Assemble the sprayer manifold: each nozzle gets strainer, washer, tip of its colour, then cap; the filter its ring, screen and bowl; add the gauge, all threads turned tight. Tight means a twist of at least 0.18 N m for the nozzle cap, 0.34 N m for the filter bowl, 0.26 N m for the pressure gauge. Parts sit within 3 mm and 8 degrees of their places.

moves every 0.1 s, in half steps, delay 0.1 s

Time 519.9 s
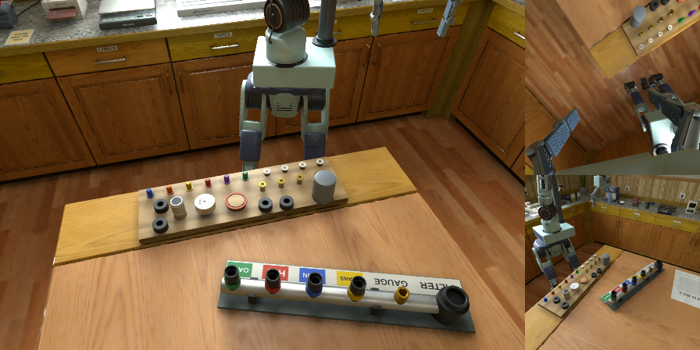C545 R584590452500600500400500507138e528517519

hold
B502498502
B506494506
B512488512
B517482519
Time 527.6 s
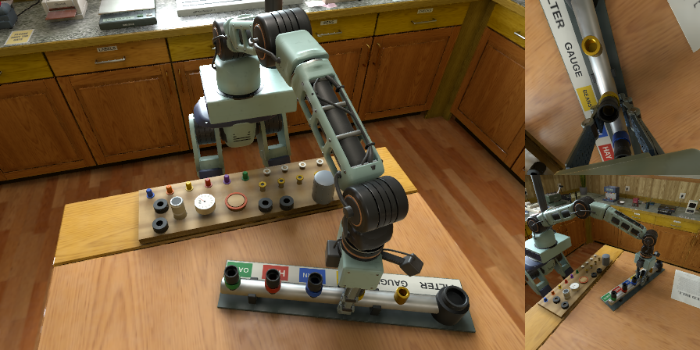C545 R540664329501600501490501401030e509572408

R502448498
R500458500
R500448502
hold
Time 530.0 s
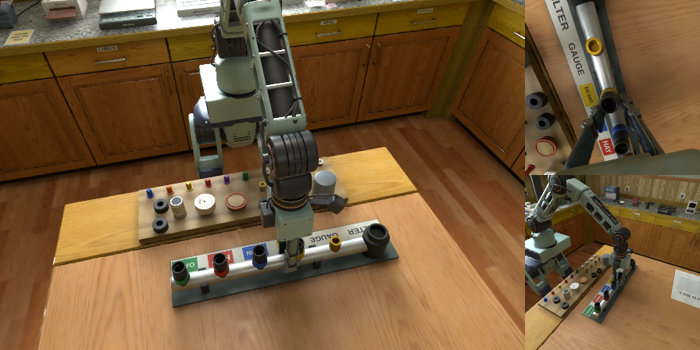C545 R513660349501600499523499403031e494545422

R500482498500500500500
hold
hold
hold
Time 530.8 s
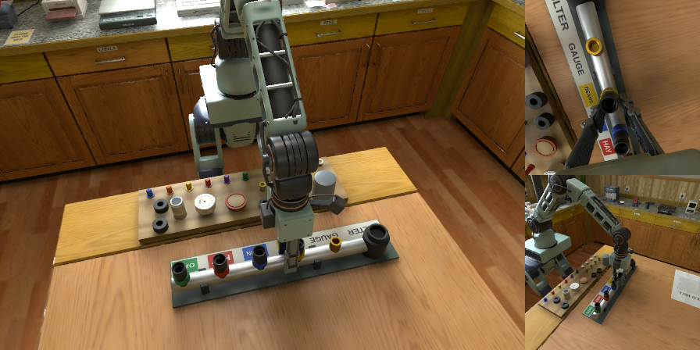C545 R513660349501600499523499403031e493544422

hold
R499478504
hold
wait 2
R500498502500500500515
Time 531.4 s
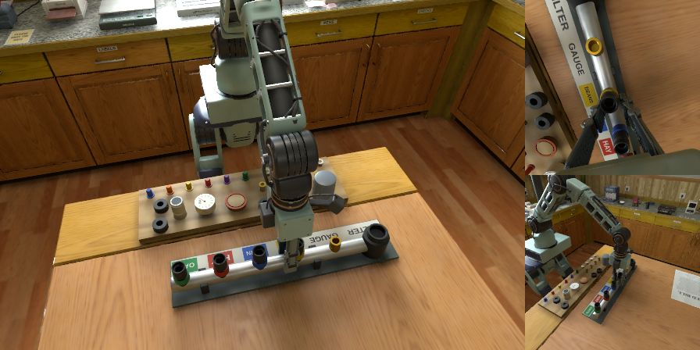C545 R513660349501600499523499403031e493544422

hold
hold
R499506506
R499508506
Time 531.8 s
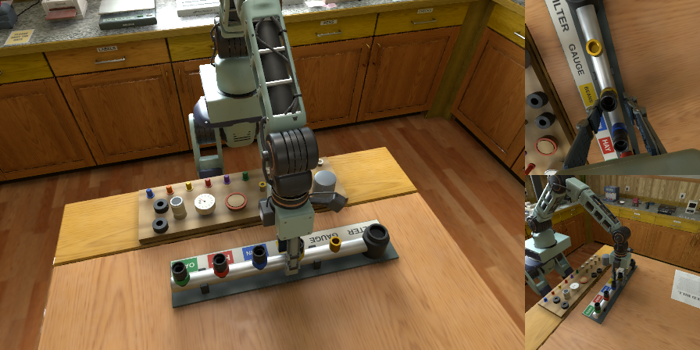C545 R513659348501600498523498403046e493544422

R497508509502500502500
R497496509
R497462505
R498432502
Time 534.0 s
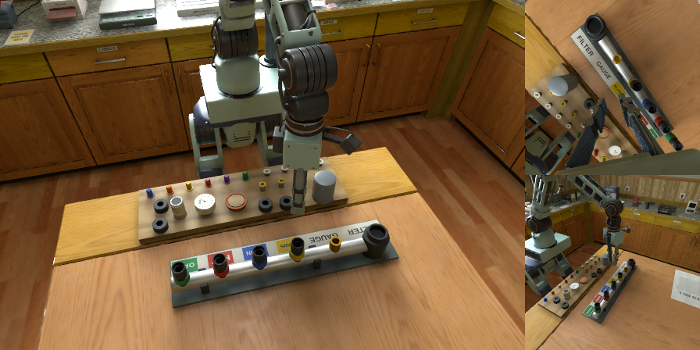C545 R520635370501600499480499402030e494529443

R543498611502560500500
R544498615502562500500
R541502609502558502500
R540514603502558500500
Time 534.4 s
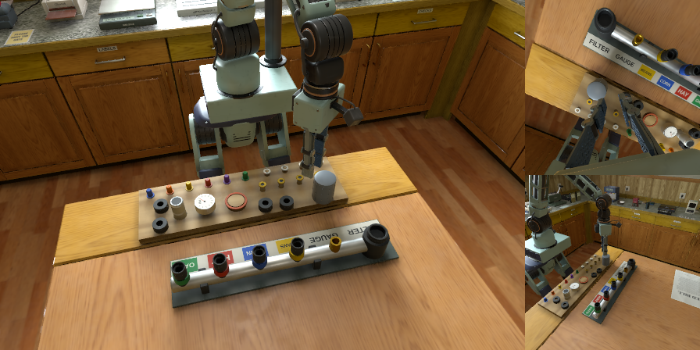C545 R529635395501600499439499421030e495521460

R536530588502552500500
R523556557504532499500
R510576525
R503568506502502500500
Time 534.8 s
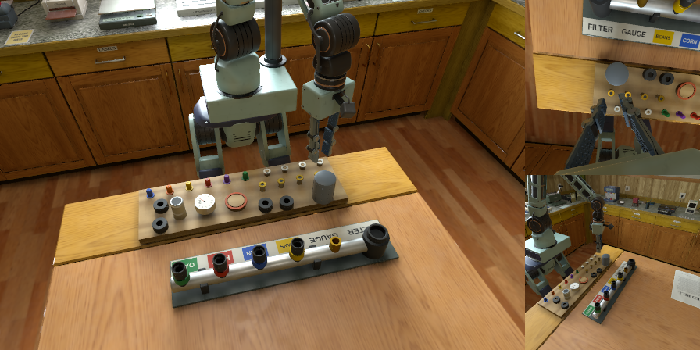C545 R535644411500600500418500442030e495519468

R500542502
R500518500
hold
hold
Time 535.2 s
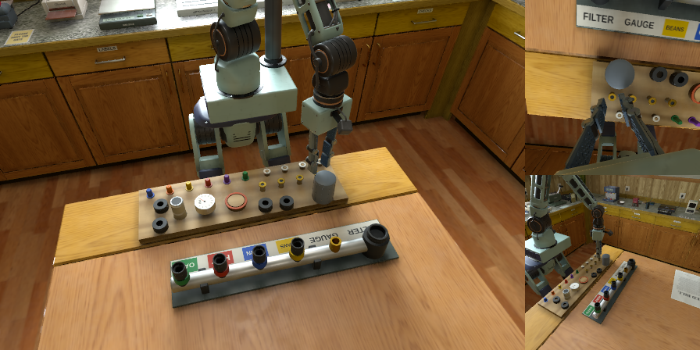C545 R535652411500600500418500443030e499521462

R500500500
hold
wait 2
R500514500
R500530500
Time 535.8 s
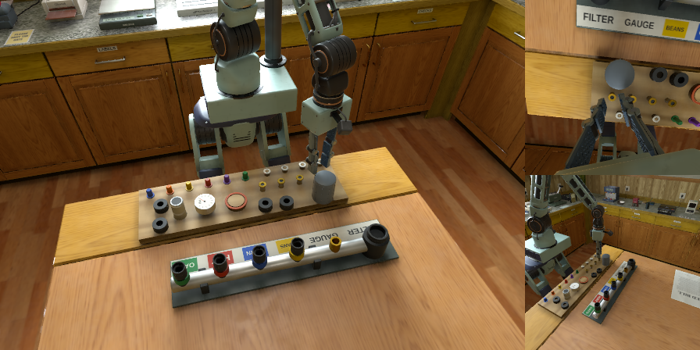C545 R535653411500600500418500443030e499521462

R500532500
R500526500
R500514502
hold
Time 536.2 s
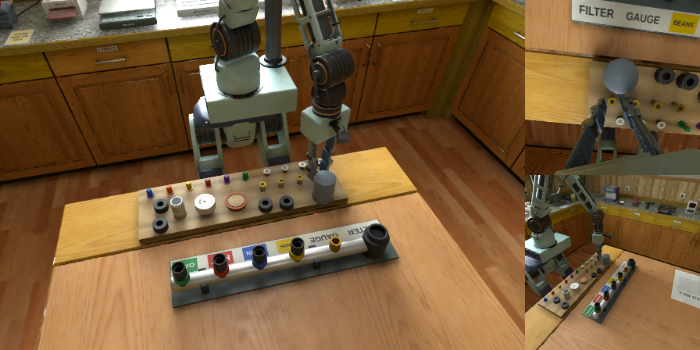C545 R535659411500600500418500443030e502523458

hold
R500498500500500500484
hold
R500500498
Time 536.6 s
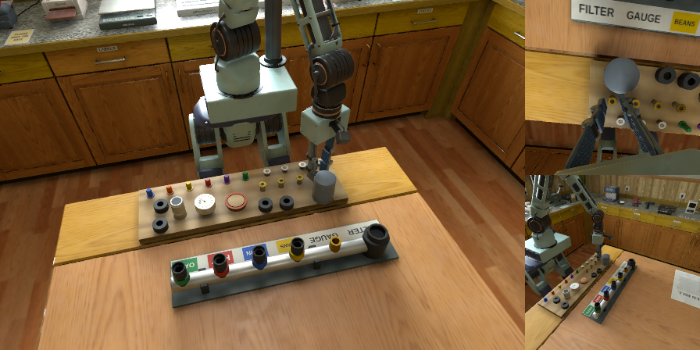C545 R535659411500600500418500443026e502523458

hold
hold
hold
R500500500500500500493
R500500500500500500504
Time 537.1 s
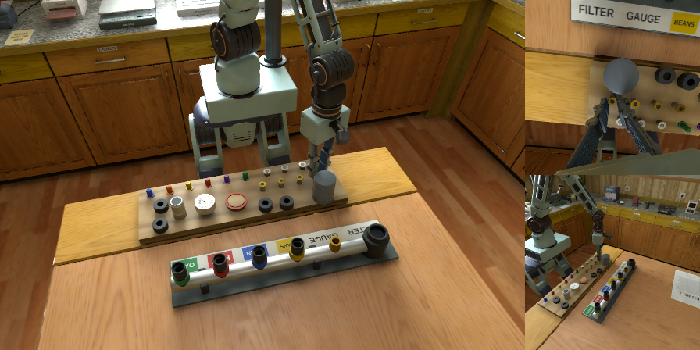C545 R535659411500600500418500443018e502523458

hold
hold
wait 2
R500482500
R500462500
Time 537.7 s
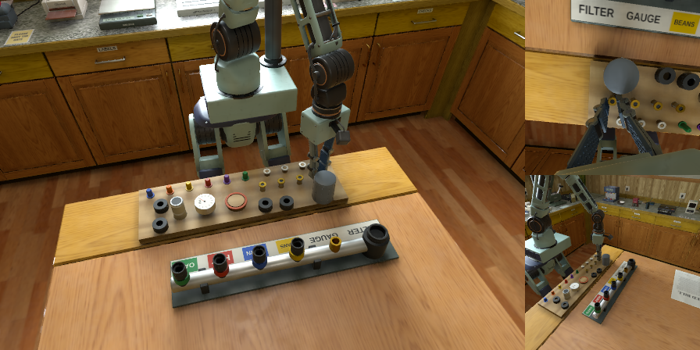C545 R535659411500600500418500443018e502523458

R500440500500502500500
R500422498500506500500
R498404490500510500500
R492400477500514500500
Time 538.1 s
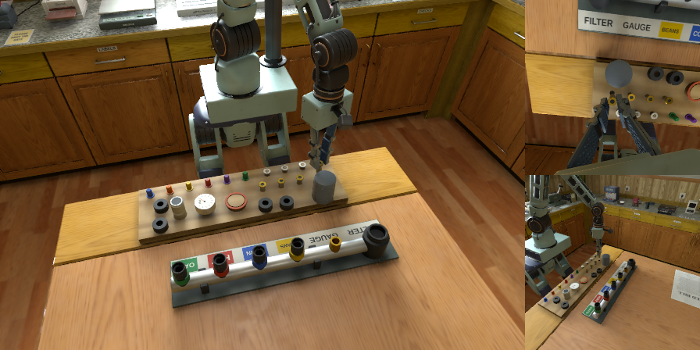C545 R535647411500600500417500444018e496520466

R483430444502516502500
R474468411502516502500
R469494391500516500500
R467500390498514500500
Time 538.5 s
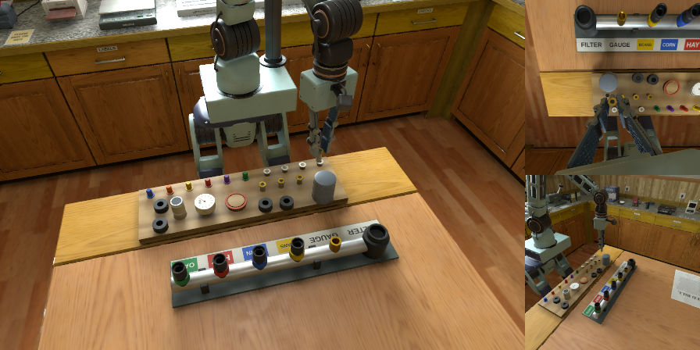C545 R532631399500600501411500454018e494520466

R465500392498514500500
R467502390498514500500
R467502390498512500500
R467502392498512500500
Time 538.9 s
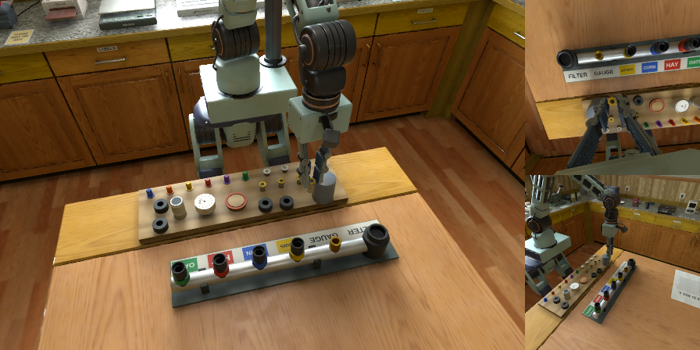C545 R525631375500600501407501464018e498526450

R471506403498510498500
R476512419498510498500
R484516446498508500500
R492518471498506500500
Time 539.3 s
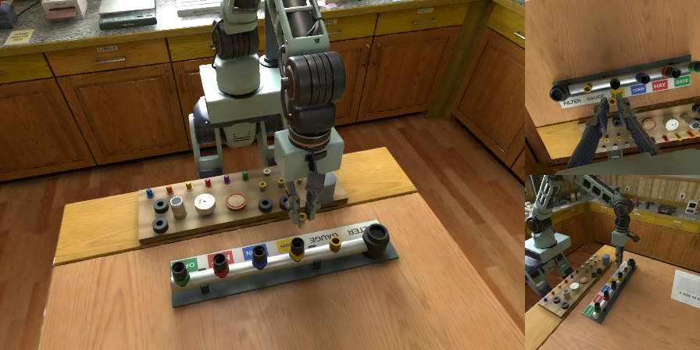C545 R519632354501600501404501472018e500535434

R498512488498504500500
R500504498
hold
hold
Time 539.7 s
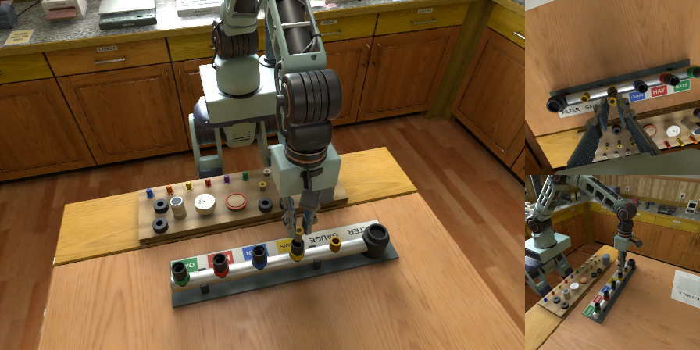C545 R518635350501600500403501475018e500538431

hold
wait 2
R500512502
R500522502
R500528502
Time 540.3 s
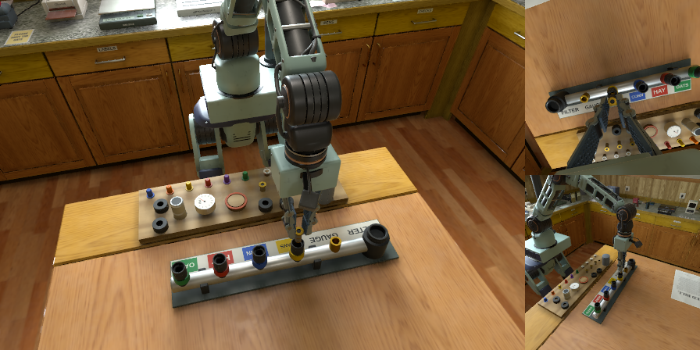C545 R518636350501600500403501475018e500538431

R500526500
R500522500
R500518500
R500516500
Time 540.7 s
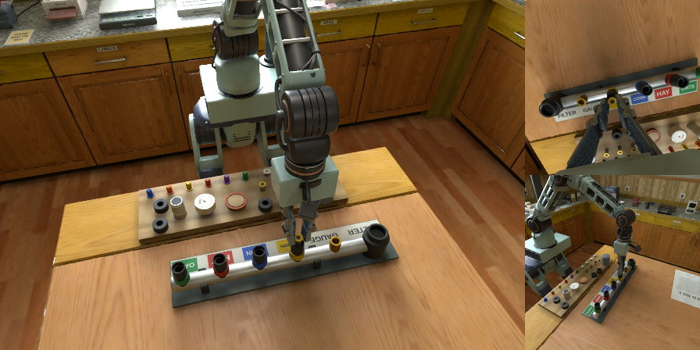C545 R518642350501600500403501475018e501539429

R500516500
hold
hold
hold
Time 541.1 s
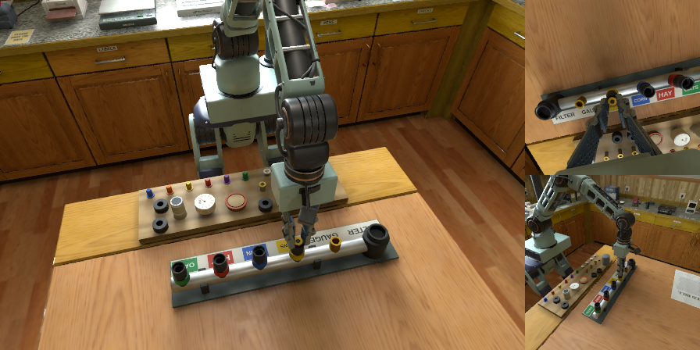C545 R518644350501600500403501475018e501540429

hold
R500500500500500500510
R500500500500500500509
hold
hold
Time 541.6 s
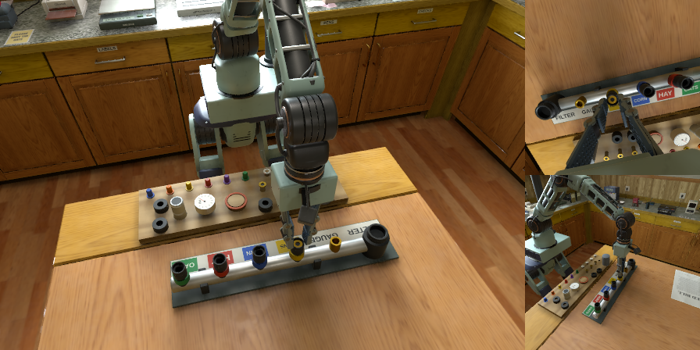C545 R518644350501600500403501475028e501540429

hold
hold
R501486508500496500500
R505474519500490500503
R513474547500488500500
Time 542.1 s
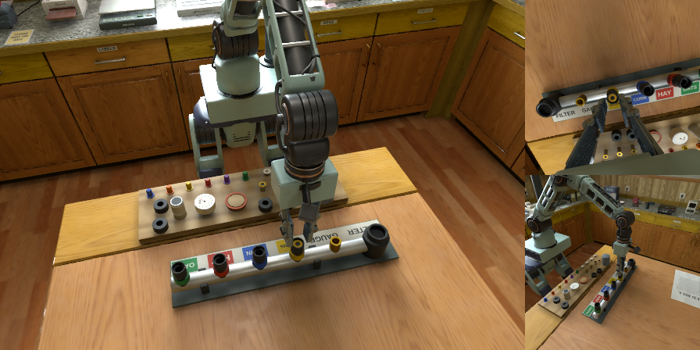C545 R518642351501600500404501472028e501539429

R521484574500486500500
R529490595500484500500
R532492606500486500500
R531496609500488502500
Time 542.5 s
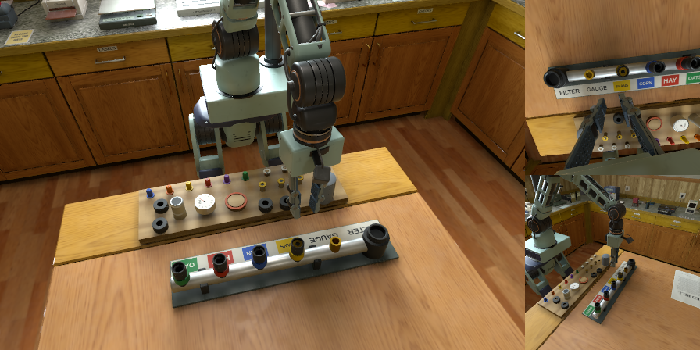C545 R523639369501600500408501462031e499531441

R530498607502488502500
R533500608502488500500
R531500609502486500500
R528506607502486500500
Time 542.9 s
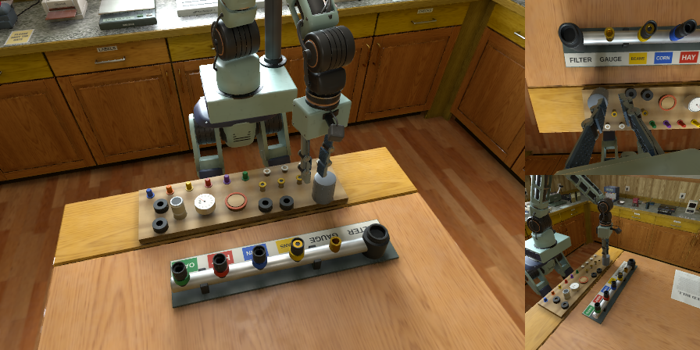C545 R530639393500600499411500454031e497522458

R530514605502486500500
R530528603502482500500
R529542595502480500500
R521556574502480500500
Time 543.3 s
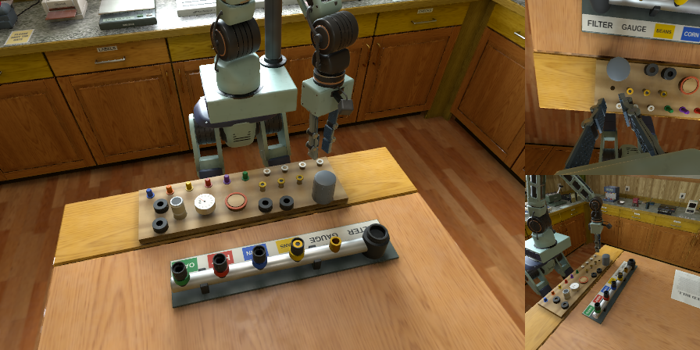C545 R536643416500600499418500442031e494519469

R513562547502484500500
R507552521502488500500
R503534508502492500500
R500518502500496500500
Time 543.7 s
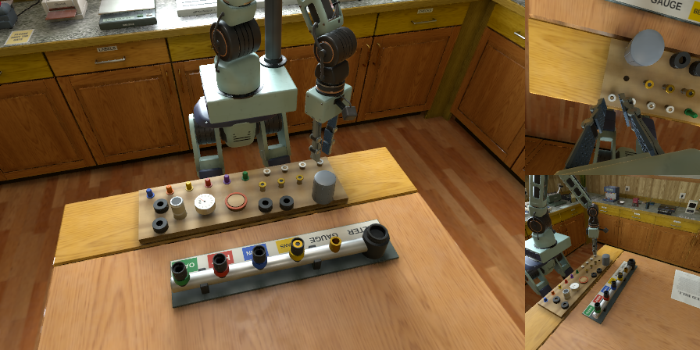C545 R538655425500600500425500434031e497520468

hold
hold
hold
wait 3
R500510500
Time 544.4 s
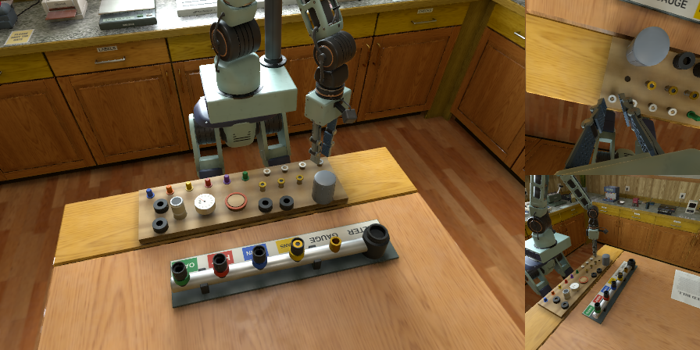C545 R538657425500600500426500433031e499520466

R500518500
R500520500
R500516500
hold
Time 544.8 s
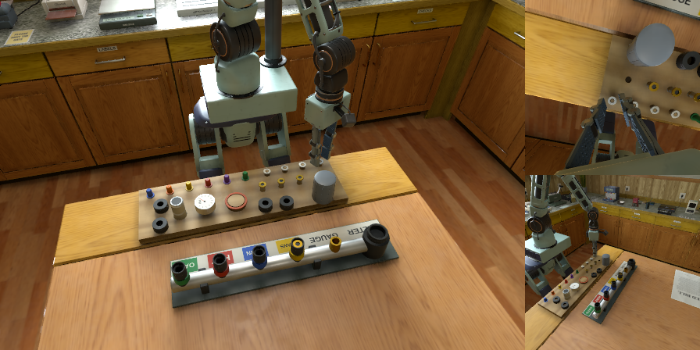C545 R538660425500600500426500433030e500521464

R500502500
R500500500500500500485
hold
hold
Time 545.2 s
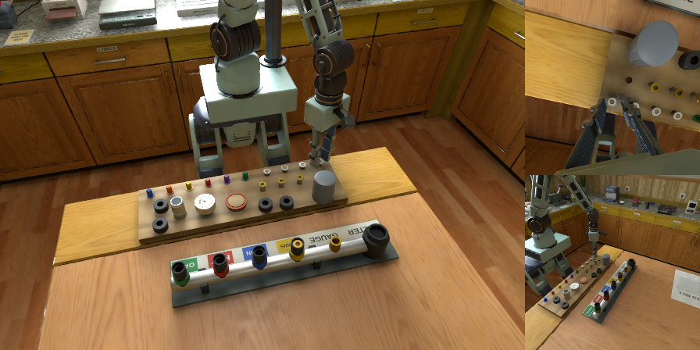C545 R538661425500600500426500433029e501522463

hold
R500500500500500500495
hold
hold
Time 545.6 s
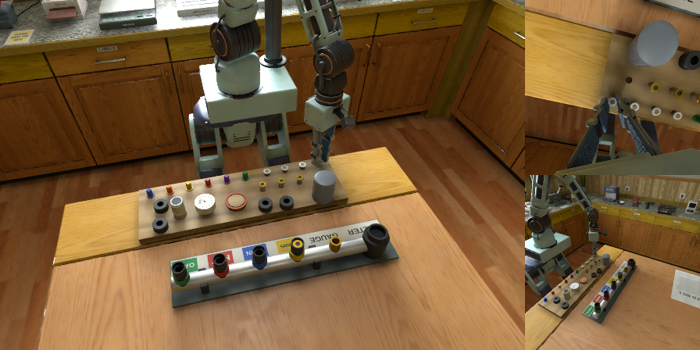C545 R538661425500600500426500433018e501522463

R500482500
R500460498500504500500
R496436486500510500500
R491422469500516500500
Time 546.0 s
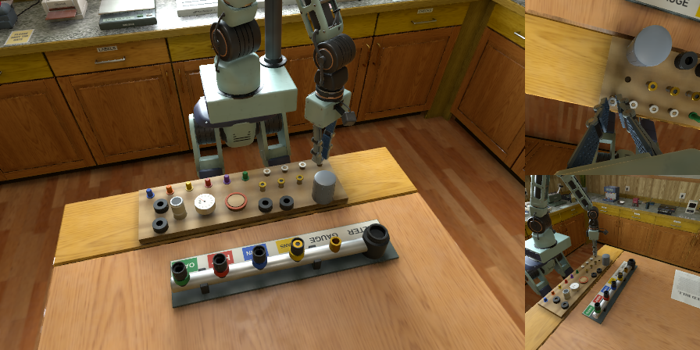C545 R538656425500600500425500434018e499520466

R483424442502520500500
R475436415502522500500
R472458397500520500500
R469478391500516502500
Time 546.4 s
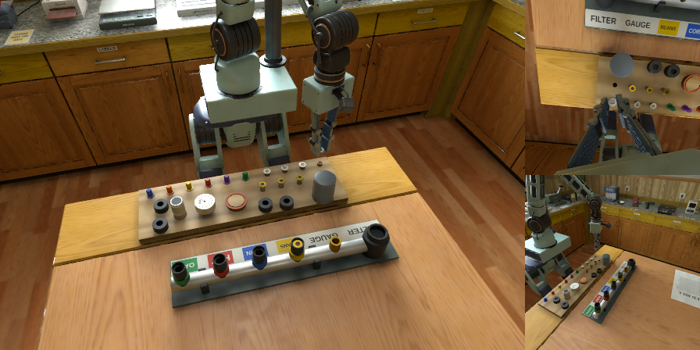C545 R535640413501600500417501445018e493519470

R466490386498516502500
R466498384498516500500e525524438
R467500388498514500500
R469502389498512500500
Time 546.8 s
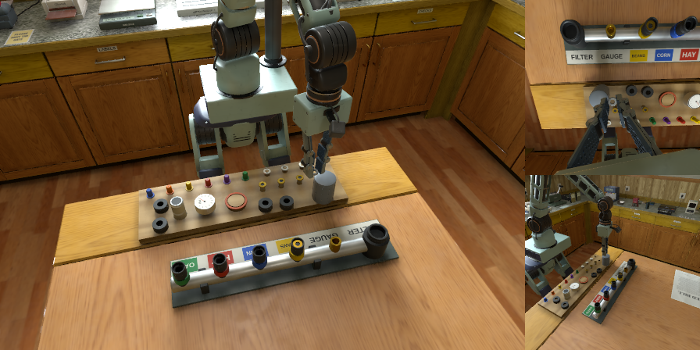C545 R528637388500600501410501456018e498523457

R469504389498512500500
R469506391498512500500
R471510399498512500500
R475512417498514500500
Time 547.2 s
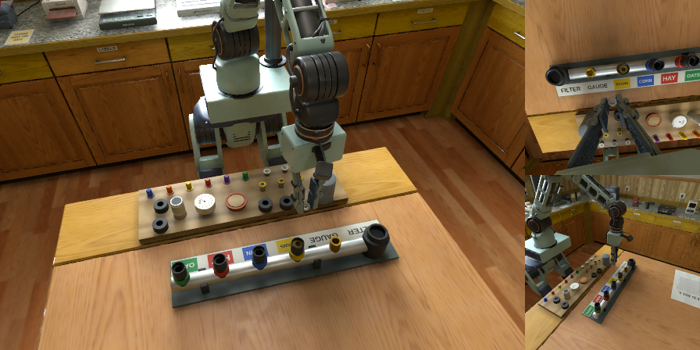C545 R522637364500600501407501464018e501532440

R483514444498514498500
R491516467498512498500
R496508486496508501500
R499502496
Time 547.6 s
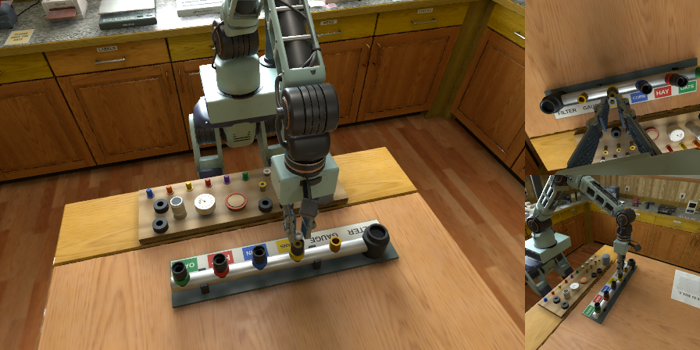C545 R518641350501600501403501474018e501539430

hold
hold
hold
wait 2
R500508500
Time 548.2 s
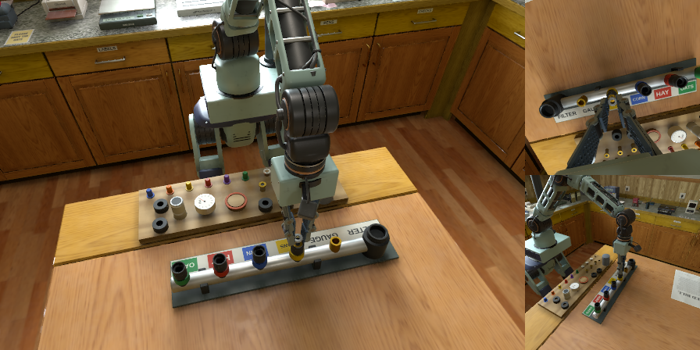C545 R518641350500600500403500475018e502539430

R500516500
R502518500
R502512500
R500506500
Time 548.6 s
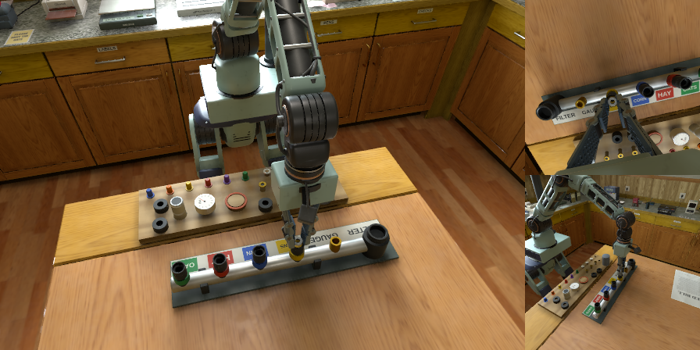C545 R518644350500600500403500475018e502540429

hold
hold
hold
R500500500500500500510
hold
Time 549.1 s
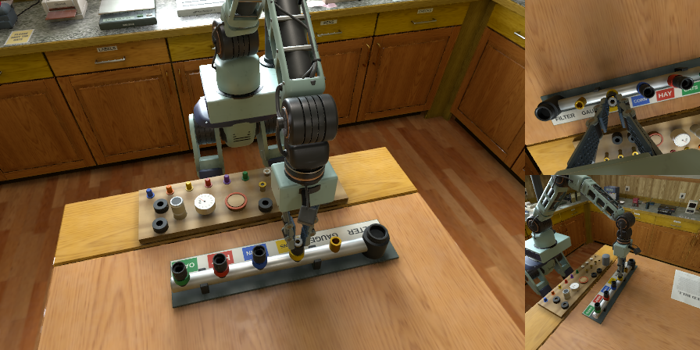C545 R518644350500600500403500475018e502540429

hold
hold
hold
hold
R493484507500506500500
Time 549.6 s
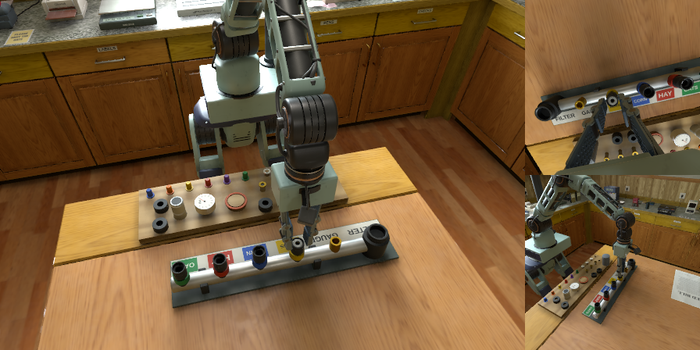C545 R518644350500600500403500475028e502540429

R484472515500512500500
R459472535500516500500
R435482554502518500500
R419490569502518500500
